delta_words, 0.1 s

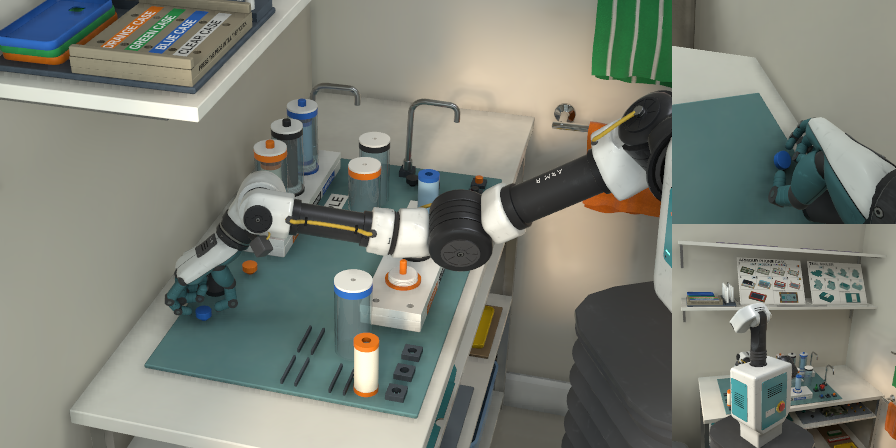R -223 1053 1483, -1 100 0, -97 -1 -23, 21, tips 17 22 106, 17 72 108, 6 44 74, -10 41 66, -22 39 59. Base. Camera 1889, 0 51 86, 100 1 0

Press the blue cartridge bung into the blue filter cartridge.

R near 1 close 2t500506500i501495500m500500500r500500500l500500500 B500500500
